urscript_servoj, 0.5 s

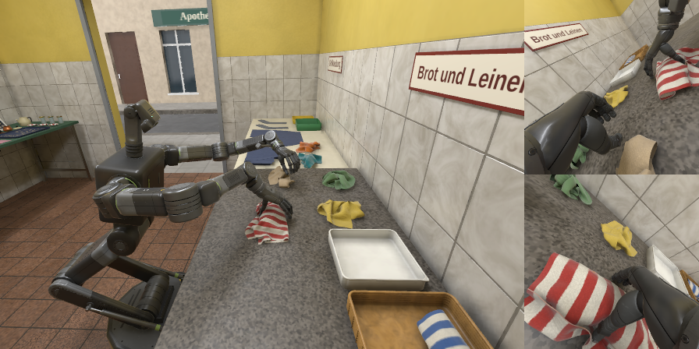R joints 115 30 -103 94 -116 68 -106, 626 -107 23, 4 0 -100, 100 -5 4, 96, tips 16 -12 123, 21 104 125, 4 106 126, -12 107 122, -28 104 102. L joints 90 31 -53 49 112 -64 -55, 718 168 87, 22 -41 -88, -42 77 -47, 32, tips 15 -23 124, 21 -70 125, 4 -70 125, -12 -71 122, -28 -73 109. Torso joints 168. Base. Camera 564 -1005 604, 1 91 -41, 100 -3 -3
servoj([2.0081, 0.5286, -1.8043, 1.6339, -2.0199, 1.1943, -1.8583]) # right
rq_move(0) # right
set_thumb([0.016, -0.012, 0.123]) # right
set_index([0.021, 0.104, 0.125]) # right
set_middle([0.004, 0.106, 0.126]) # right
set_ring([-0.012, 0.107, 0.122]) # right
set_little([-0.028, 0.104, 0.102]) # right
servoj([1.5685, 0.5329, -0.9204, 0.8559, 1.9555, -1.1220, -0.9605]) # left
rq_move(170) # left
set_thumb([0.015, -0.023, 0.124]) # left
set_index([0.021, -0.070, 0.125]) # left
set_middle([0.004, -0.070, 0.125]) # left
set_ring([-0.012, -0.071, 0.122]) # left
set_little([-0.028, -0.073, 0.109]) # left
set_torso([0.168])
set_base([0.000, 0.000, 0.0000])

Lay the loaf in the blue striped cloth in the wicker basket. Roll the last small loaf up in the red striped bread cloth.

servoj([2.0021, 0.5168, -1.8031, 1.6028, -2.0168, 1.1848, -1.8748]) # right
rq_move(38) # right
set_thumb([0.015, -0.001, 0.125]) # right
set_index([0.021, 0.094, 0.126]) # right
set_middle([0.004, 0.096, 0.125]) # right
set_ring([-0.012, 0.097, 0.122]) # right
set_little([-0.028, 0.101, 0.104]) # right
set_thumb([0.015, -0.023, 0.125]) # left
set_index([0.021, -0.071, 0.125]) # left
set_middle([0.004, -0.071, 0.126]) # left
